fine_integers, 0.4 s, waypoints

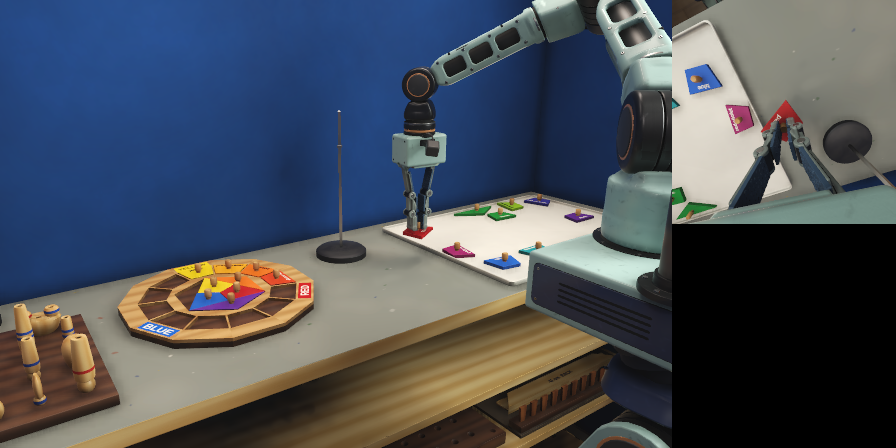R 530 -13 92, 0 0 -100, 12 99 0, 11. Base. Camera -357 744 448, 81 -51 -30, -53 -85 -2
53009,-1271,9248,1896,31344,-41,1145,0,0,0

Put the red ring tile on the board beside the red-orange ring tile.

49825,12957,9257,-2000,31371,11,0,2,-25,-1
